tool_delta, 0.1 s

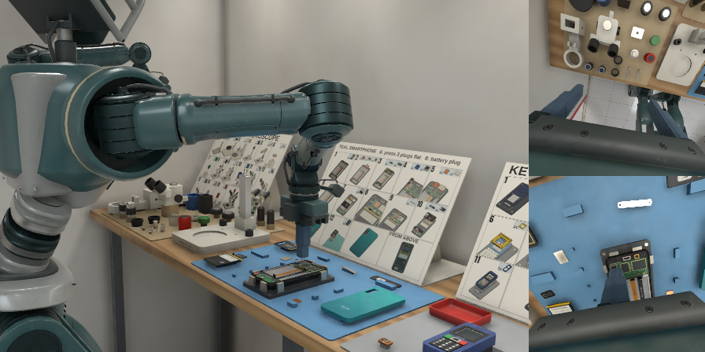R 87 361 1127, 0 100 0, 59 0 -81, 0. L -357 120 1551, 0 100 0, 60 0 -80, 110. Base. Camera 415, 0 17 99, 100 -1 0

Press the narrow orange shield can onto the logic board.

R476523488500501500524 L500500500 B500500500
